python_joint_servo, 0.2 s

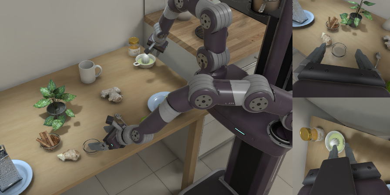R joints 92 6 68 76 -76 11 135, 5 -637 107, -20 -45 -87, -48 82 -31, 26. L joints -37 65 12 67 129 29 31, 538 -281 98, 38 -76 -53, -90 -44 -1, 94. Torso joints 685. Camera 898 534 1065, -44 -61 -65, -82 58 1
right.servo_j([1.604, 0.102, 1.179, 1.328, -1.334, 0.191, 2.354])
right.gripper.move(0.026)
left.servo_j([-0.649, 1.135, 0.213, 1.168, 2.256, 0.509, 0.548])
left.gripper.move(0.094)
torso.move(0.685)

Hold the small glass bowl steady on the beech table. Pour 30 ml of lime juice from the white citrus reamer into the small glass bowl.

right.servo_j([1.604, 0.101, 1.177, 1.330, -1.332, 0.191, 2.353])
left.servo_j([-0.649, 1.131, 0.217, 1.172, 2.260, 0.511, 0.543])
